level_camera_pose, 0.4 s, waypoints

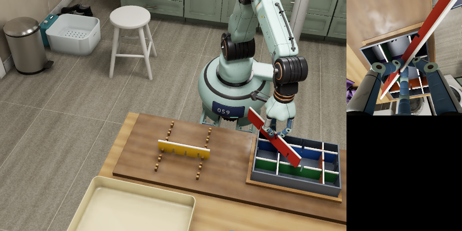R 331 946 925, -1 100 0, 87 1 49, 6, tips 0 -8 147, 10 7 148, -11 7 148. Base. Camera 1085, 0 69 73, 100 -1 0
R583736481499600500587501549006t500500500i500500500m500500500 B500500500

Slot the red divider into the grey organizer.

R599738473500600500538500593000t500514492i493490495m507490495
